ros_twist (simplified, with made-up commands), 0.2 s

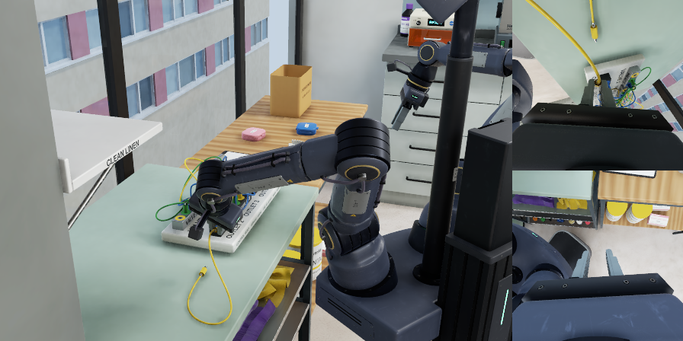R 331 -238 212, 26 26 -93, 71 -71 0, 30. L 262 422 114, 51 -32 -80, 81 48 33, 12. Base. Camera -786 1046 788, 75 -53 -40, -58 -82 -1

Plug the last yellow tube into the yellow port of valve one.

right_twist: {linear: {x: 0.000, y: 0.000, z: 0.000}, angular: {x: 0.00, y: 0.00, z: 0.00}}
right_gripper: {position: 0.030}
left_twist: {linear: {x: 0.085, y: 0.000, z: 0.100}, angular: {x: 0.95, y: 0.02, z: -0.74}}
left_gripper: {position: 0.000}
cmd_vel: {linear: {x: 0.000, y: 0.000}, angular: {z: 0.00}}
